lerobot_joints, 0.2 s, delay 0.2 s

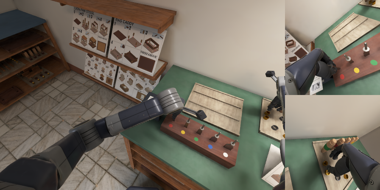R joints 51 64 -47 34 9 -68 60, 545 -660 68, 0 0 -100, 17 -98 0, 29, tips 15 25 124, 24 69 125, 7 69 125, -10 41 66, -21 39 59. L joints -7 49 -60 86 19 -83 44, 458 -135 106, -4 0 -100, -89 44 4, 0, tips 15 -36 124, 17 -51 125, 6 -45 62, -10 -43 56, -22 -42 51. Torso joints 572. Base. Camera 112 1 649, 65 3 -76, 4 -100 0
{"right_j1.pos": 51.1, "right_j2.pos": 63.8, "right_j3.pos": -46.6, "right_j4.pos": 34.2, "right_j5.pos": 9.2, "right_j6.pos": -67.7, "right_j7.pos": 59.7, "right_grip.pos": 30, "right_thumb_x.pos": 15.2, "right_thumb_y.pos": 25.1, "right_thumb_z.pos": 124.1, "right_index_x.pos": 23.6, "right_index_y.pos": 68.7, "right_index_z.pos": 124.9, "right_middle_x.pos": 6.6, "right_middle_y.pos": 68.7, "right_middle_z.pos": 124.8, "right_ring_x.pos": -9.8, "right_ring_y.pos": 40.6, "right_ring_z.pos": 65.8, "right_little_x.pos": -21.1, "right_little_y.pos": 39.3, "right_little_z.pos": 59.4, "left_j1.pos": -6.9, "left_j2.pos": 48.6, "left_j3.pos": -59.8, "left_j4.pos": 85.8, "left_j5.pos": 19.2, "left_j6.pos": -83.2, "left_j7.pos": 44.0, "left_grip.pos": 0, "left_thumb_x.pos": 15.5, "left_thumb_y.pos": -36.1, "left_thumb_z.pos": 124.4, "left_index_x.pos": 17.1, "left_index_y.pos": -50.9, "left_index_z.pos": 125.4, "left_middle_x.pos": 6.4, "left_middle_y.pos": -45.0, "left_middle_z.pos": 62.2, "left_ring_x.pos": -10.0, "left_ring_y.pos": -43.1, "left_ring_z.pos": 56.1, "left_little_x.pos": -21.9, "left_little_y.pos": -41.7, "left_little_z.pos": 51.1, "t1.pos": 571.7, "forward.pos": 0.0, "left.pos": 0.0, "turn_left.pos": 0.0}

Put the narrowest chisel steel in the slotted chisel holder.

{"right_j1.pos": 51.1, "right_j2.pos": 63.8, "right_j3.pos": -46.6, "right_j4.pos": 34.2, "right_j5.pos": 9.2, "right_j6.pos": -67.7, "right_j7.pos": 59.7, "right_grip.pos": 29, "right_thumb_x.pos": 15.4, "right_thumb_y.pos": 25.1, "right_thumb_z.pos": 124.1, "right_index_x.pos": 23.6, "right_index_y.pos": 68.7, "right_index_z.pos": 124.9, "right_middle_x.pos": 6.6, "right_middle_y.pos": 68.7, "right_middle_z.pos": 124.8, "right_ring_x.pos": -9.8, "right_ring_y.pos": 40.6, "right_ring_z.pos": 65.4, "right_little_x.pos": -20.8, "right_little_y.pos": 39.3, "right_little_z.pos": 59.4, "left_j1.pos": -6.7, "left_j2.pos": 47.6, "left_j3.pos": -60.2, "left_j4.pos": 85.3, "left_j5.pos": 18.5, "left_j6.pos": -82.0, "left_j7.pos": 43.9, "left_grip.pos": 0, "left_thumb_x.pos": 17.6, "left_thumb_y.pos": -48.7, "left_thumb_z.pos": 120.5, "left_index_x.pos": 18.3, "left_index_y.pos": -43.4, "left_index_z.pos": 122.6, "left_middle_x.pos": 6.3, "left_middle_y.pos": -45.1, "left_middle_z.pos": 62.2, "left_ring_x.pos": -10.1, "left_ring_y.pos": -43.0, "left_ring_z.pos": 55.9, "left_little_x.pos": -21.5, "left_little_y.pos": -41.7, "left_little_z.pos": 51.1, "t1.pos": 571.7, "forward.pos": 0.0, "left.pos": 0.0, "turn_left.pos": 0.0}
